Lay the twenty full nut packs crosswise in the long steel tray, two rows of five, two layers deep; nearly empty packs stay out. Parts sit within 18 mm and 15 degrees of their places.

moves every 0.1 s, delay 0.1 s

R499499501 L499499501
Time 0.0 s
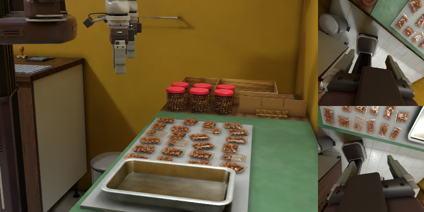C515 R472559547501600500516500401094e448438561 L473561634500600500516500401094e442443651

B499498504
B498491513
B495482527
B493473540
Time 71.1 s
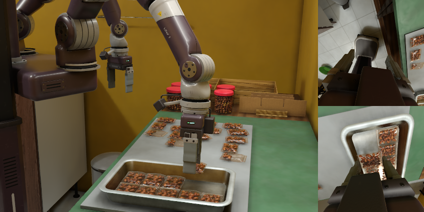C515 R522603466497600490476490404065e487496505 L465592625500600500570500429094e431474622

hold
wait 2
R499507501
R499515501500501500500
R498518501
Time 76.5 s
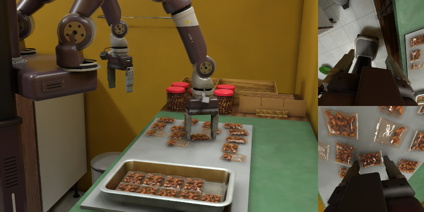C515 R536615553500600500599500517075e500498551 L465592625500600500570500429094e431474622

R498499500500500500482
hold
R499499500
hold
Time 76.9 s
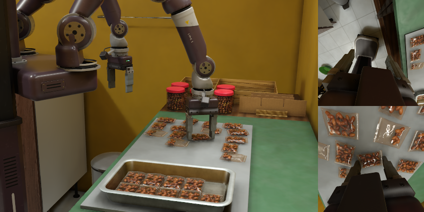C515 R536615553500600500599500517065e500498551 L465592625500600500570500429094e431474622

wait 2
R499489500
R499479499
R498472495500503500500
R498469488500508500500
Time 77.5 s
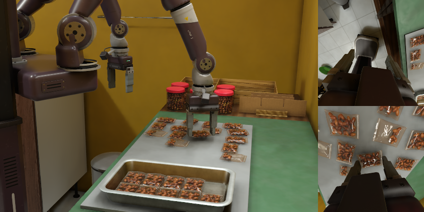C515 R536611553500600500599500517065e499495551 L465592625500600500570500429094e431474622

R499470472500518500500
R499475456500528501500
R497486444500536501500
R497495438500540500500
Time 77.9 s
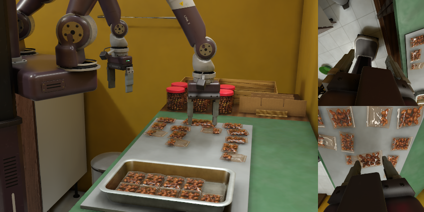C515 R536599541501600501600499492065e494487544 L465592625500600500570500429094e431474622

R497499435499542500500
R498500435498542501500
R497501436498541501500
R497503435497541500500
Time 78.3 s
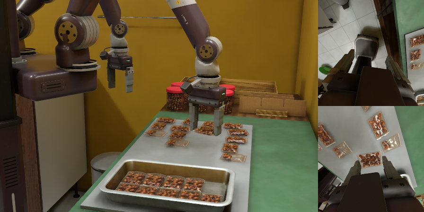C515 R535598515500600501578500437065e493488529 L465592625500600500570500429094e431474622

R497504434496542500500
R497506435495542500500
R497506436494541500500
R498506441494537499500
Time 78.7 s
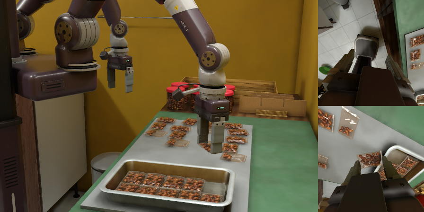C515 R534600484499600497520497402065e493496511 L465592625500600500570500429094e431474622

R498505450494531499500
R497504463495523499500
R498502477497515499500
R498501489498507499500
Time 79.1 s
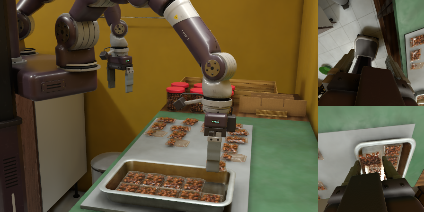C515 R534602465498600492479491403065e493502504 L465592625500600500570500429094e431474622

R499500496499503499500
hold
hold
hold
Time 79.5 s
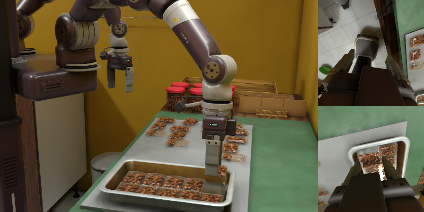C515 R534603463498600491475491404065e493503503 L465592625500600500570500429094e431474622

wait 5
R499507501
R499515501
R499518500
R498516500499500500500
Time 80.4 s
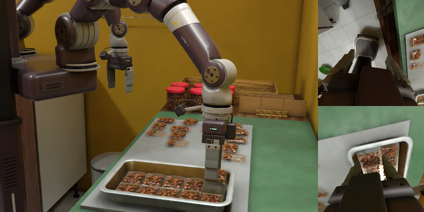C515 R534607463498600491475491404065e494507503 L465592625500600500570500429094e431474622

R496513501
R496508502500500500510
R497503501500500500503
hold
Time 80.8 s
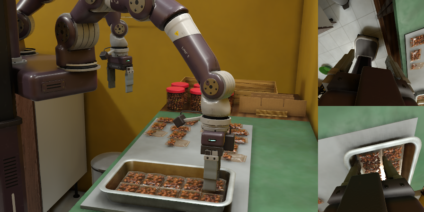C515 R533612463497600490475490404075e495509502 L465592625500600500570500429094e431474622

hold
hold
hold
hold
R499487500
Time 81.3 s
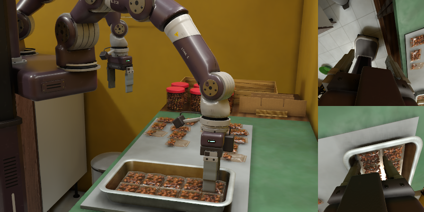C515 R533612463497599490475490404068e495509502 L465592625500600500570500429094e431474622

R500477501500499500510
R501474505500497500500
R503478512501494500500
R509485528503485501500
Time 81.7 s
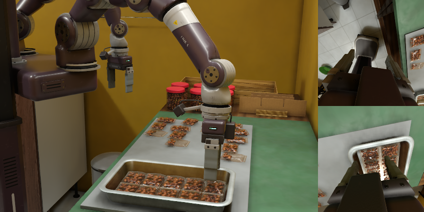C515 R533604465498599490478490403078e494504504 L465592625500600500570500429094e431474622

R516491543504476501500
R520496554504470501500
R521498561505467501500
R522499564505466500500
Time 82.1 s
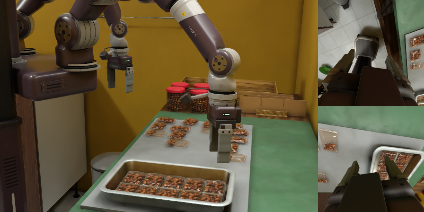C515 R541601484499600494514495401078e496498512 L465592625500600500570500429094e431474622

R522499563505465500500
R522501563504465500500
R522503562503465500500
R522504562502465499500
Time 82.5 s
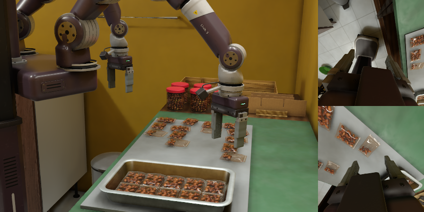C515 R550602510499600499561500420078e502497525 L465592625500600500570500429094e431474622

R522505562501465499500
R521506560501467499500
R520506556501469500500
R516505546501474500500
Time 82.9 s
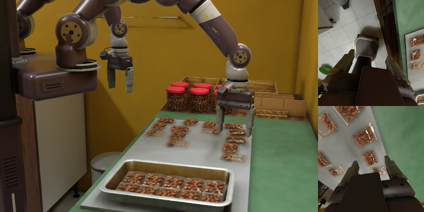C515 R560604536500600499591500459078e507501539 L465592625500600500570500429094e431474622

R512504535501480499500
R507502521501488499500
R503500511501494499500
hold
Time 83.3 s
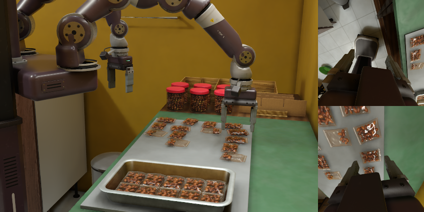C515 R565606549499600500599501483078e511505548 L465592625500600500570500429094e431474621

hold
hold
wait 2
R498510500
R497521501500501500500
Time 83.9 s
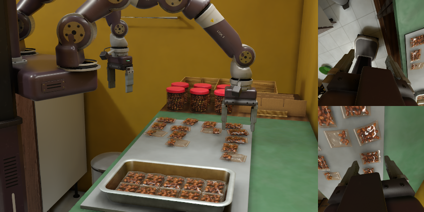C515 R565606549500600500599500484078e511505548 L465592625500600500570500429094e431474622

R498522501
R499515500
R498507500
R498501500
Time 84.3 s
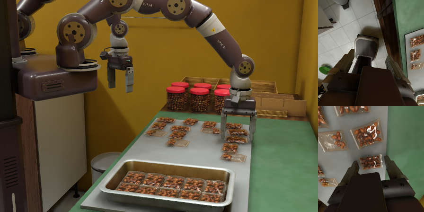C515 R565614549500600500599500483078e513511548 L465592625500600500570500429094e431474622

hold
R499499500500500500479
hold
hold
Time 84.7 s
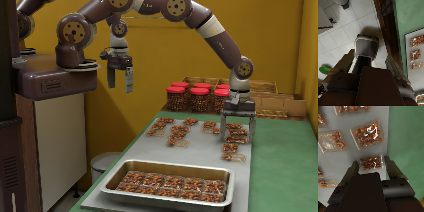C515 R565615549500600500599500483076e513512548 L465592625500600500570500429094e431474622

hold
hold
R498498500500500499492
hold
R499499500
